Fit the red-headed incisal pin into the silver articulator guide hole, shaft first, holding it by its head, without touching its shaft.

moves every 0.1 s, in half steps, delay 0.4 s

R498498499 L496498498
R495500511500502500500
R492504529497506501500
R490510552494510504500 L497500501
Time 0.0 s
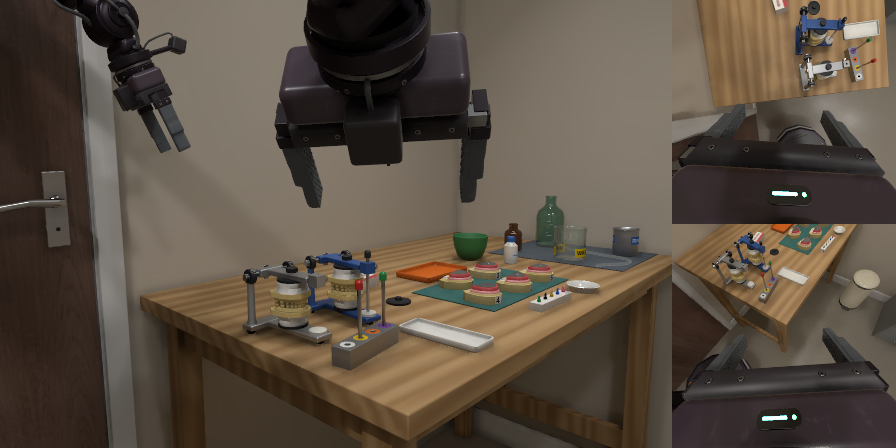C508 R513509353515566573599497483110e434458267 L432497470534591522555500416110e339401452

R489514576491514505483
R486518592489518506500
R484520598488520508480e592506525
R484522598489520506500e607506536
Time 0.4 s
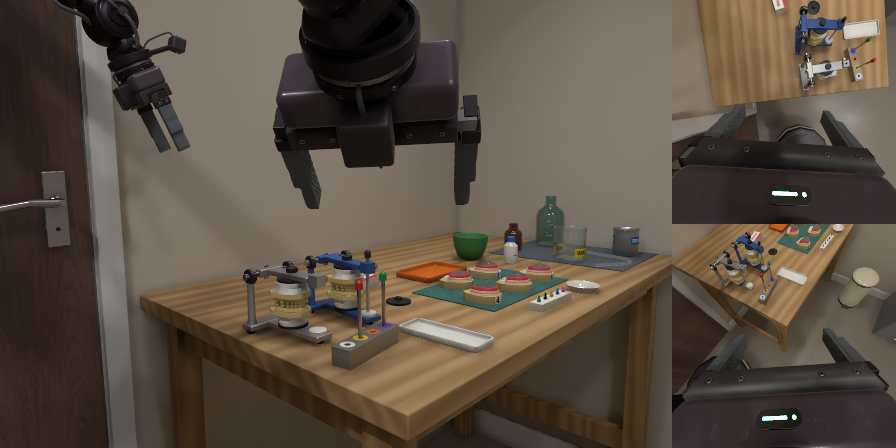C508 R512510359517568571598498479110e437459267 L432497470534591522554500416110e339401452

R486524597489520506481e618500554 Le502500501
R486524597489520506500e627498573
R485526598488520508481
R489524600489520506500
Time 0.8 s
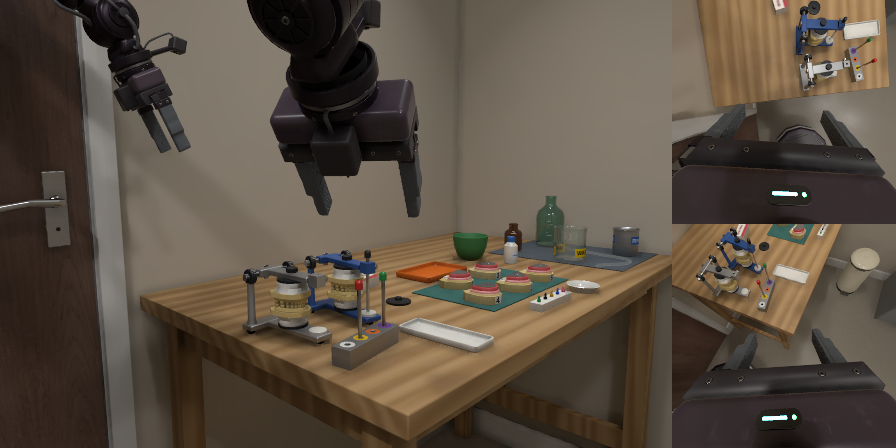C508 R509516383523576561593501464069e456460273 L432497470534591522554500416110e340400452

R488532597489520506480
R489534596489520506500
R492536593488520508500
R495540587489520506500
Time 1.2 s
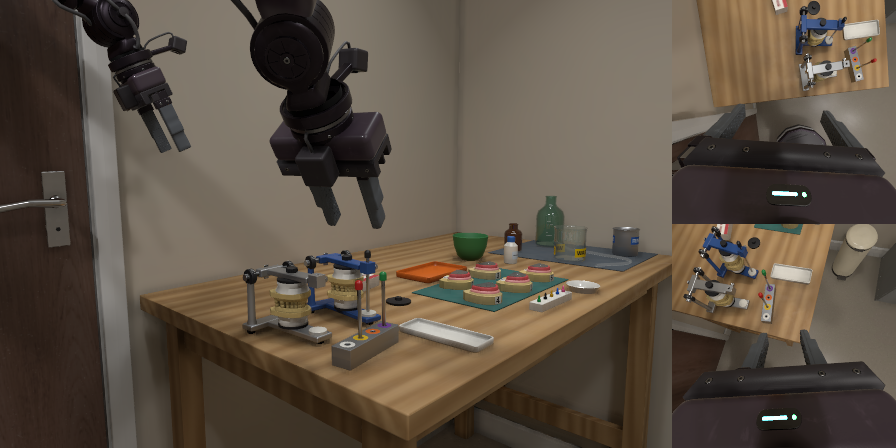C508 R507522402526582551588502452043e483460293 L432497470534591522554500416110e339401452

R499542578489518504500
R501538557491514505500
R503532532495508502500
R503522512497504501500
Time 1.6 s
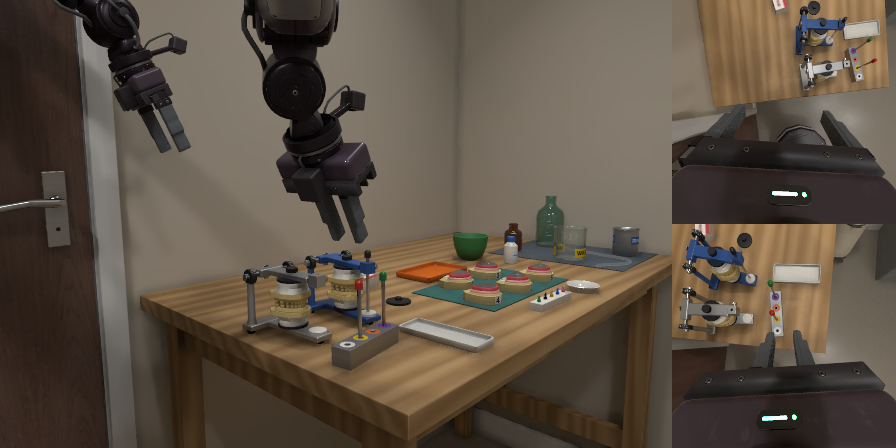C508 R506530423529587539579501439026e499463323 L432497470534592522555500416110e339401452

R502512505
R501504503
hold
hold
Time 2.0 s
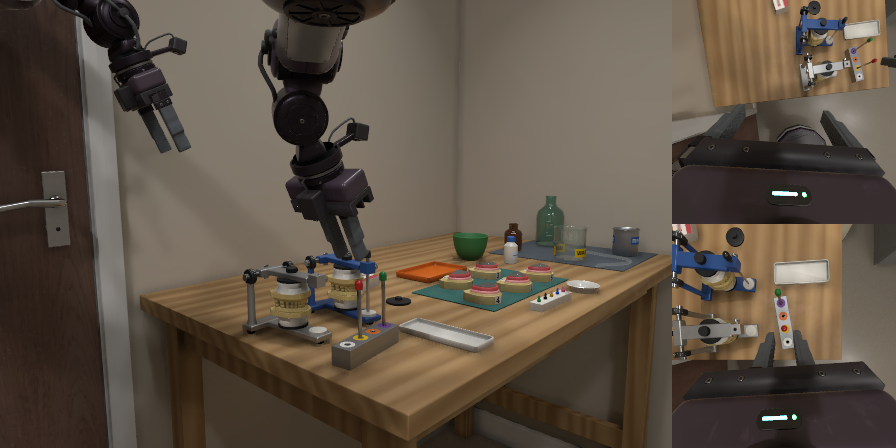C508 R507538432529590532574500433026e501466337 L432497470534592522554500416110e339401452

R496498500
hold
R497506501e502496505
R500518504501500498500
R503526508
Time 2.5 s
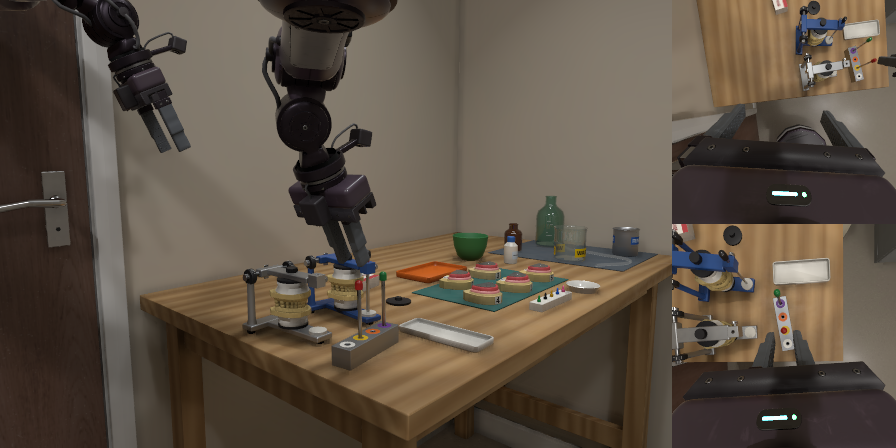C508 R507539432529590532574500433026e501466338 L432497470534592522554500416110e339401452

R505530509
R507526510
R506522507
R504516506
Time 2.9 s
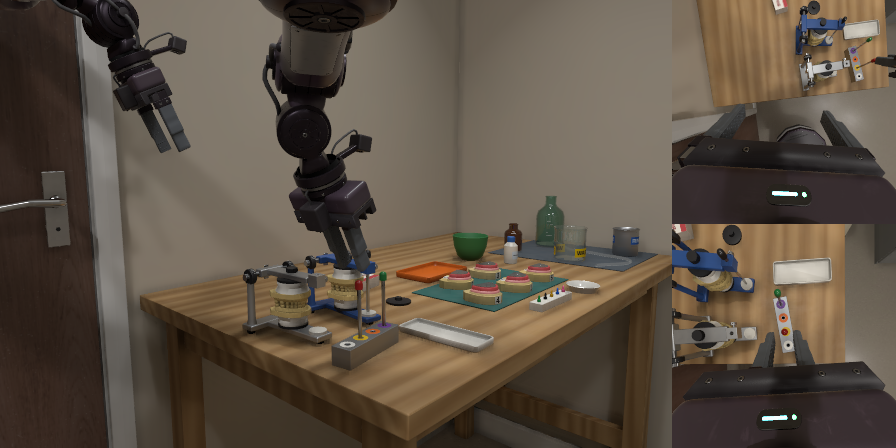C508 R508543433530590533574500433026e501467339 L432497470534591522554500416110e339401452

R502510505
R501506503
hold
hold
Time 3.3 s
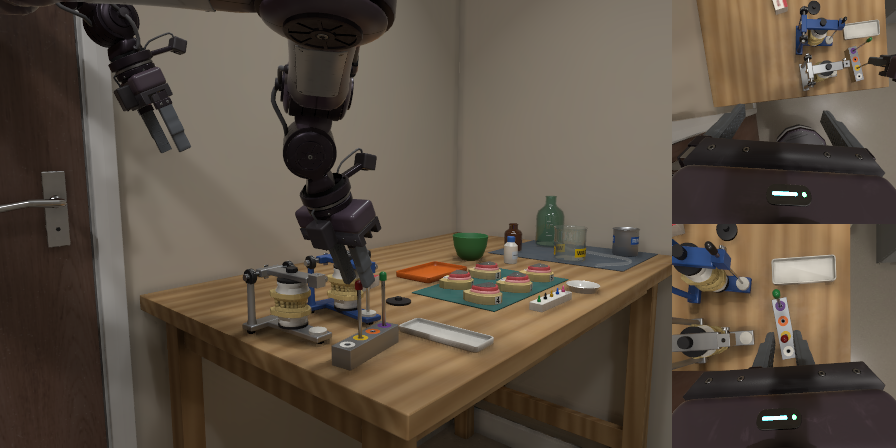C508 R510548435530590533574500433026e501469341 L432497470534592522554500416110e339401452

R496498498502500501474
hold
hold
hold
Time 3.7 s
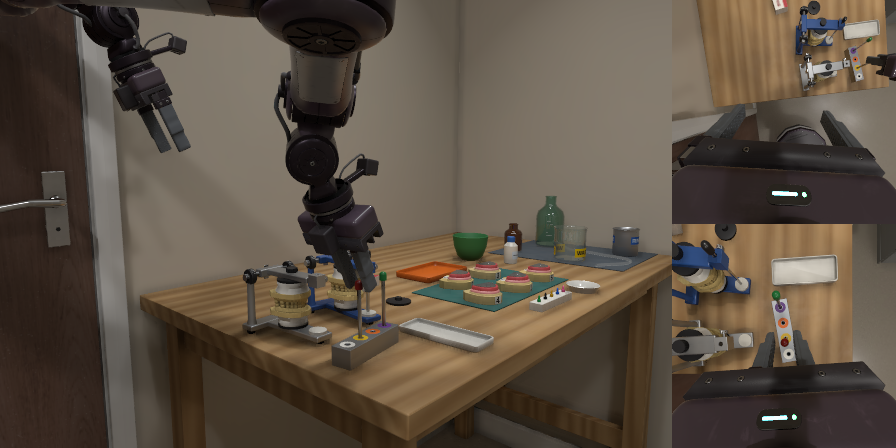C508 R510549436530590533574500433026e501469341 L432497470534592522554500416110e339401452

hold
hold
hold
hold
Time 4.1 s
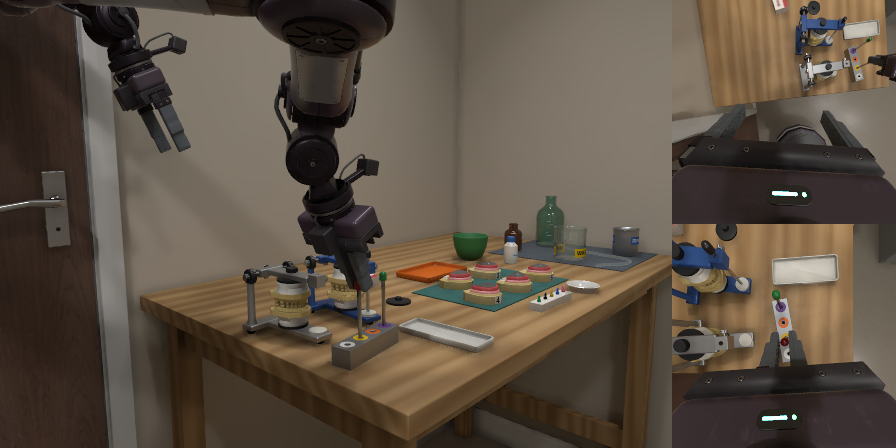C508 R510549436529590533574500433011e501469340 L432497470534592522554500416110e339401452

hold
hold
R496496500
R494494499
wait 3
R496496498
R496486498
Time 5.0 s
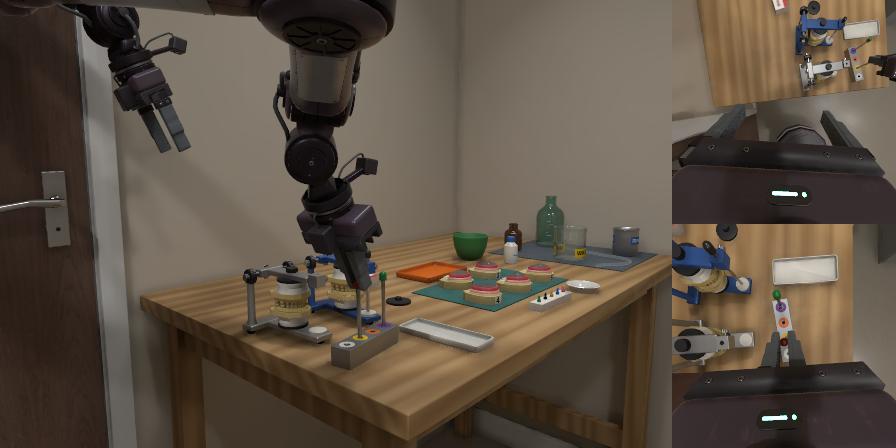C508 R510549436530589533574500433011e501469340 L432497470534592522554500416110e339401452

R496472498
R496462498
R497456501
R497442501498496499500
R497422501498494499500
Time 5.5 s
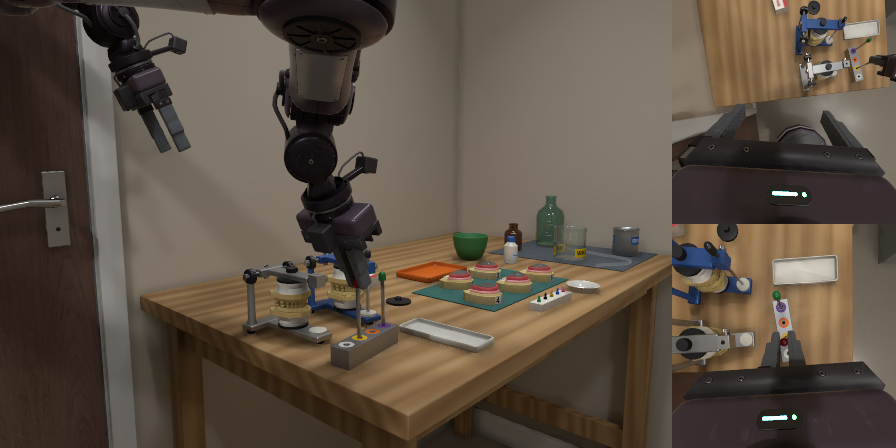C508 R510547435529590533574501433011e501468340 L432497470534592522554500416110e339401452

R495406502499492502500
R486400507499490502500e500456511 Le505502502
R466412522499490502500e499440532
R445434541499490502500e495436550
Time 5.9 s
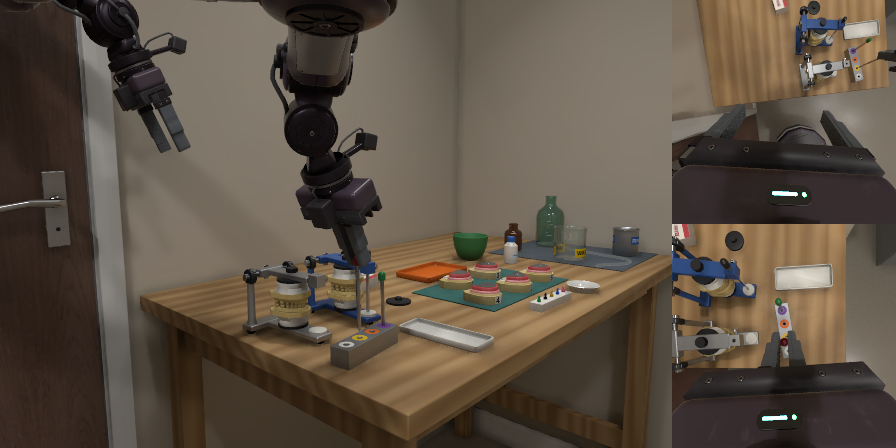C508 R510533436529590534576500435011e501464340 L432497470534592522555500416110e339401452

R435466550497490501500e491442560
R436492551497490501500e489458561
R454506536499494502500e492480544
R472512518
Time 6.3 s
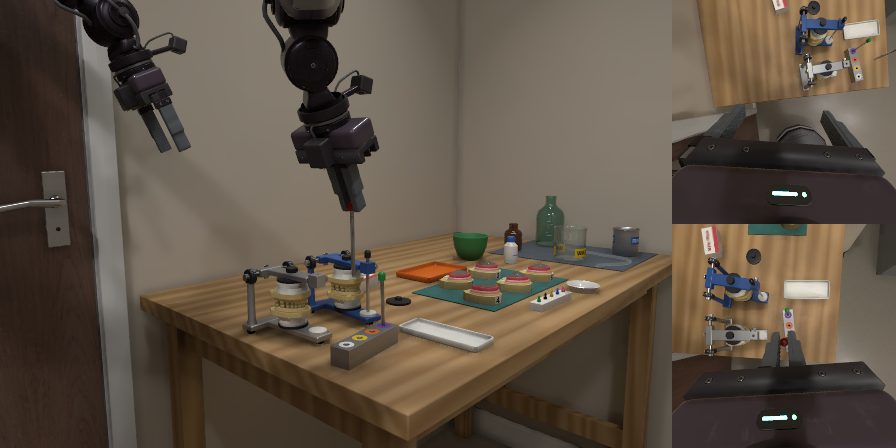C508 R505516439525590535580501440011e501453345 L432497470534591522554500416110e339401452

R485514504
R494512499
R496508498
R498506499
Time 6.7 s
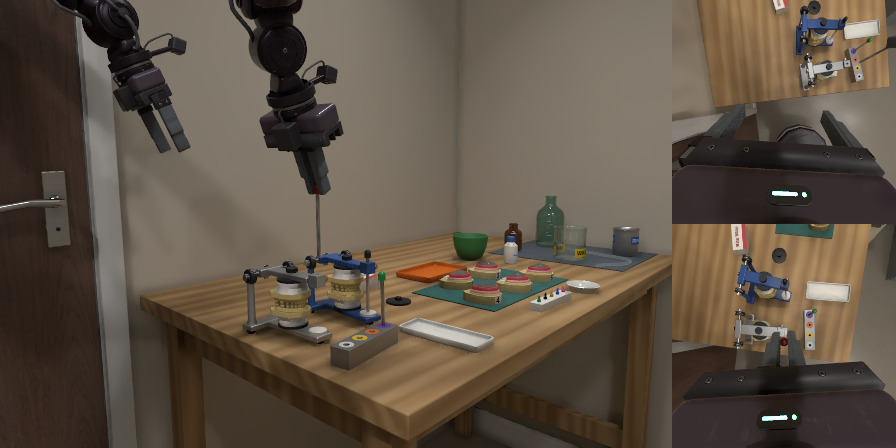C508 R494515449522591535583501445011e499447354 L432497471534592522555500416110e339401452

R498504499
hold
hold
R496498498
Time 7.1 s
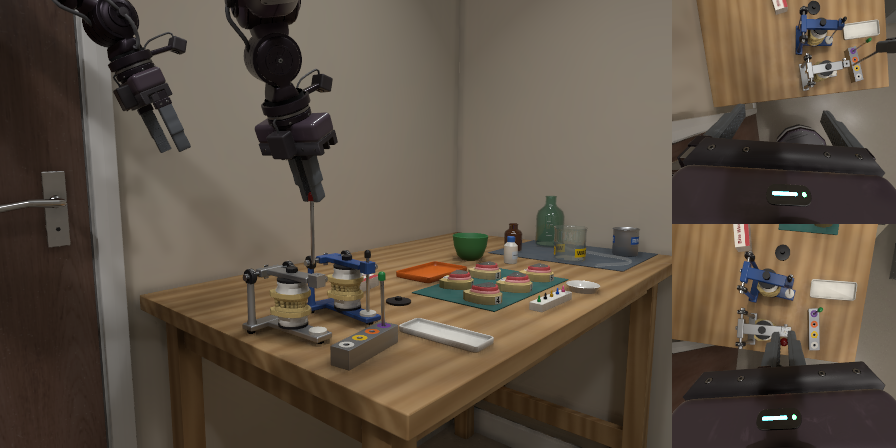C508 R493518449522591536583502445011e499448354 L432497470534591522554500416110e339401452

R497498501
R500500509
R504504517
R503510514
R501512507
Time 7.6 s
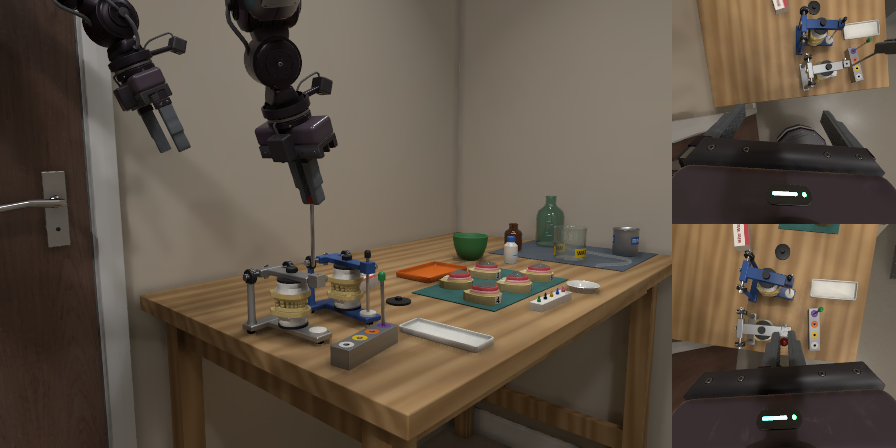C508 R493518449522591536583502445011e499448355 L432497470534591522555500416110e339401452

R499510502
R498508499
R496510498
R496510498
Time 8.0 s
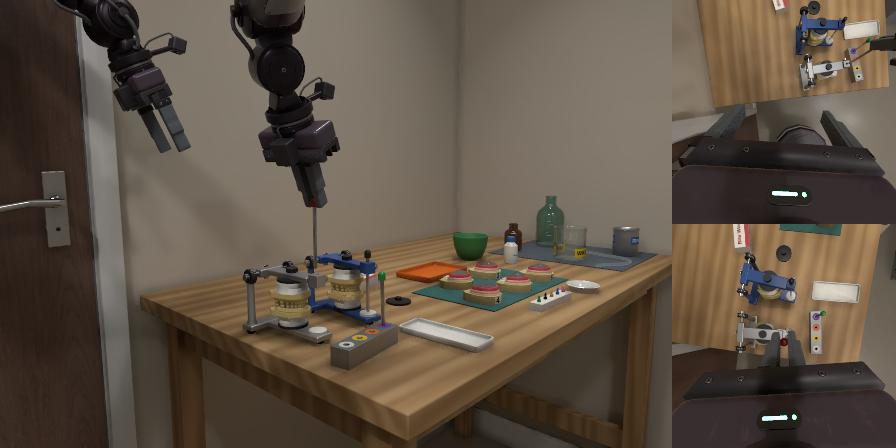C508 R494521452522591535583501445011e499449357 L432497471534592522555500416110e339401452

R498506499
hold
hold
hold
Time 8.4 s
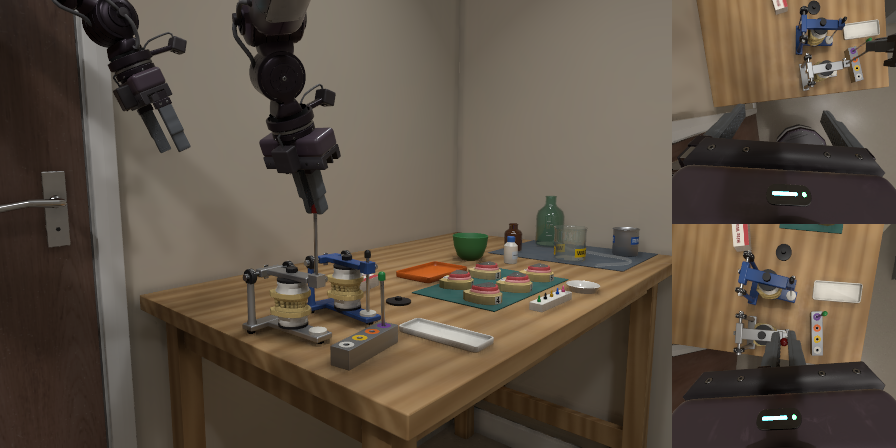C508 R494523452522591536583501445011e499450357 L432497470534591522554500416110e339401452

R496508498
R496522498
R496536498
R497546501
R497548501
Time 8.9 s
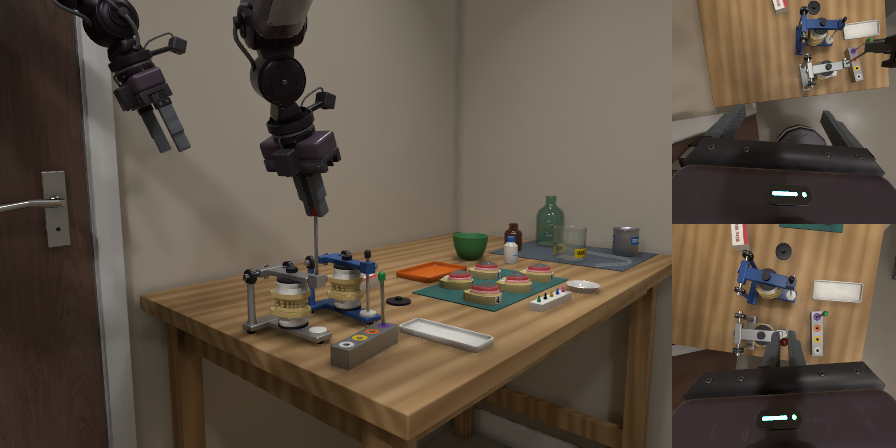C508 R494524452522591536583501445011e499451357 L432497470534591522554500416110e339401452

R496548500
R496544500
R496540500
R496530500e499510508
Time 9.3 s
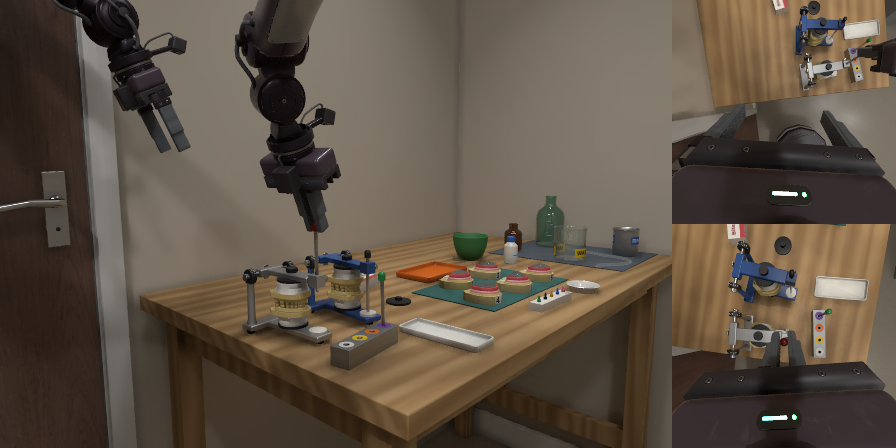C508 R494533452522591535583501445011e499455358 L432497470534592522554500416110e339401452

R496520500e499504508
R496512500
R496508500
R496504500
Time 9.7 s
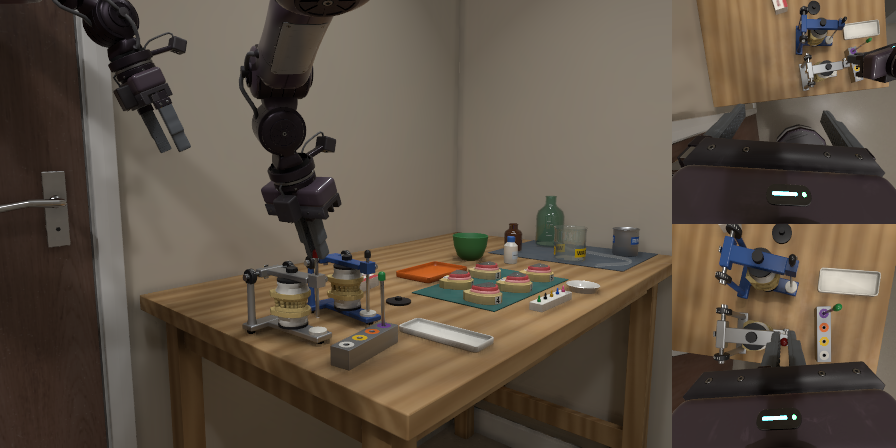C508 R494543452522591535583501445011e499458359 L432497470534591522554500416110e339401452

hold
hold
R496500500500500500516
hold
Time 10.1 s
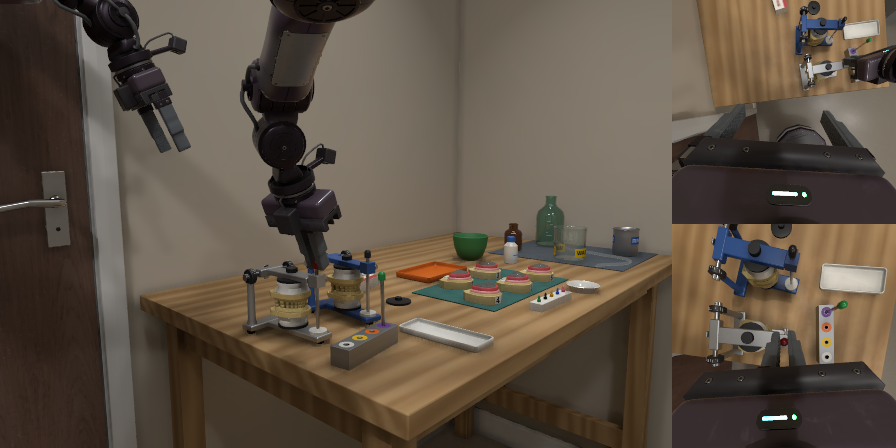C508 R494545452522591535583501445011e499459360 L432497470534592522555500416110e339401452

hold
hold
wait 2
R497490497
R493478490
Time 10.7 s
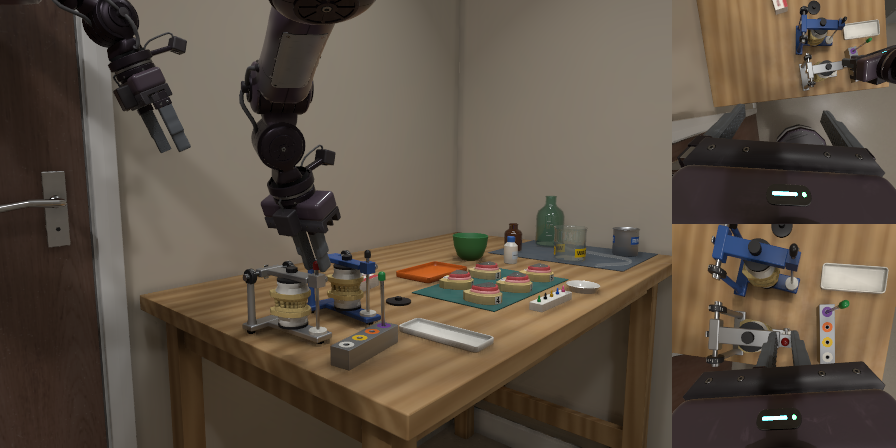C508 R493546452522591535583501445027e499459360 L432497471534592522555500416110e339401452

R488462482500500500534
R482448472
R478438466
R474438460
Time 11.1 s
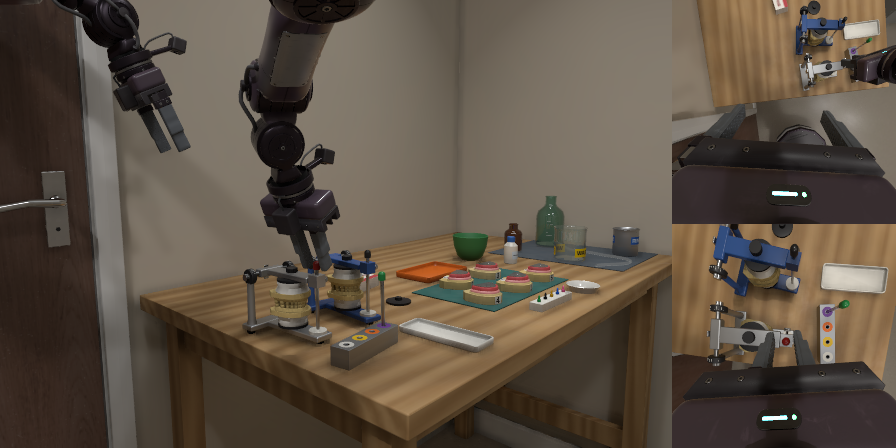C508 R493544452522591536583501445027e499458359 L432497470534592522554500416110e339401452

R475444463
R479456469500500500500
R485472480
hold
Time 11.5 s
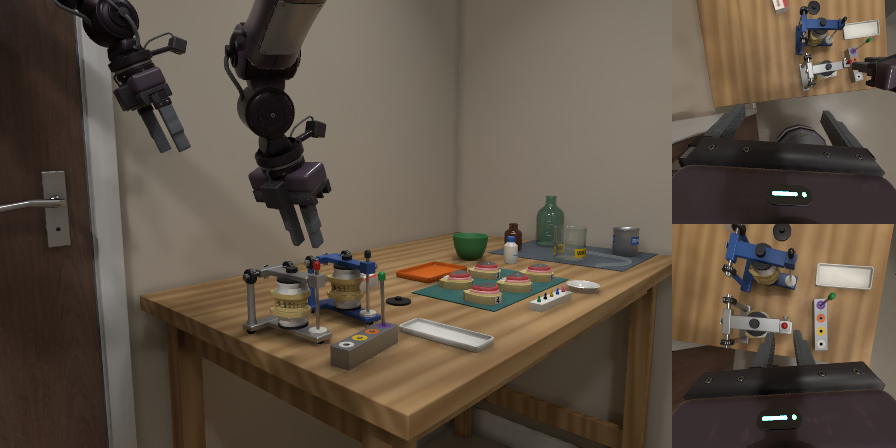C508 R489531444522591536583501445035e500454352 L432497470534592522554500416110e339401452

R496498498
hold
hold
hold
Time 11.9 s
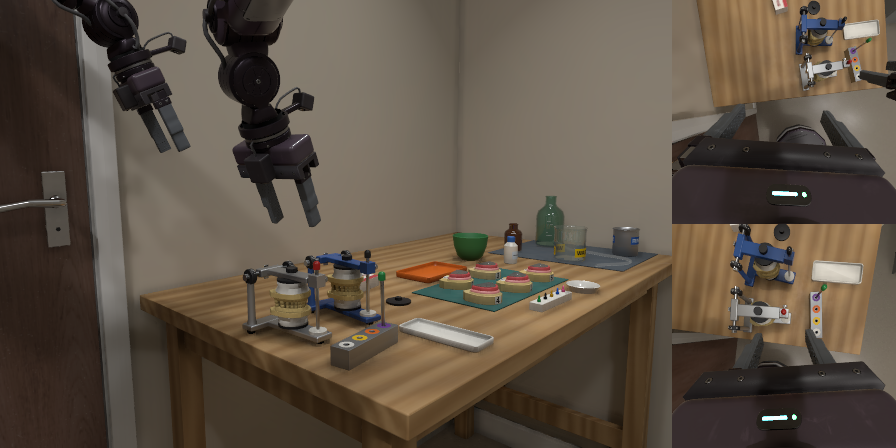C508 R486525440522591536583502445061e500452349 L432497470534591522554500416110e339401452

hold
hold
hold
hold
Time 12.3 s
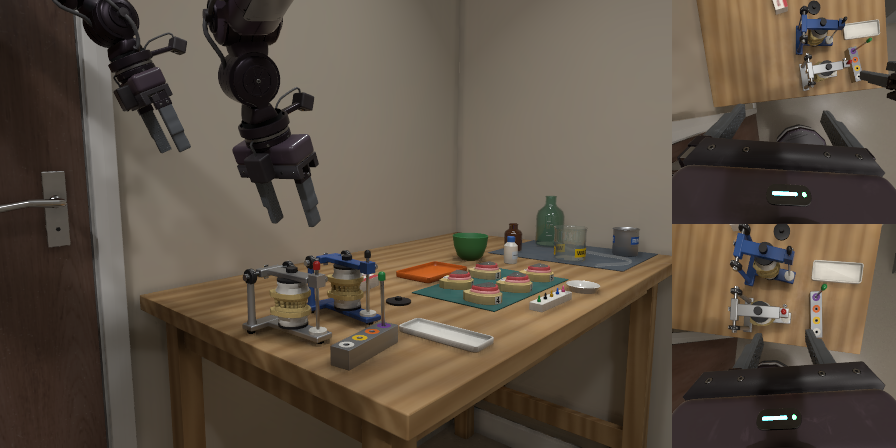C508 R486525440522591536583501445061e500452349 L432497470534592522554500416110e339401452

hold
hold
hold
hold
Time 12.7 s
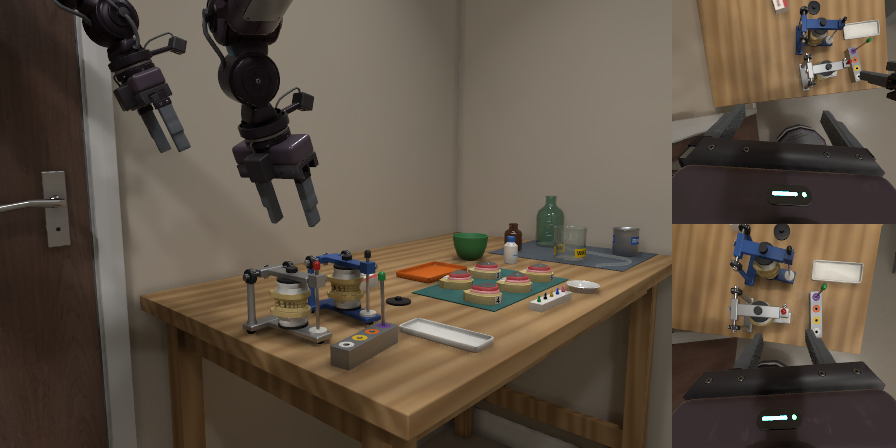C508 R486525440522591536583501445061e500452349 L432497470534592522554500416110e339401452

hold
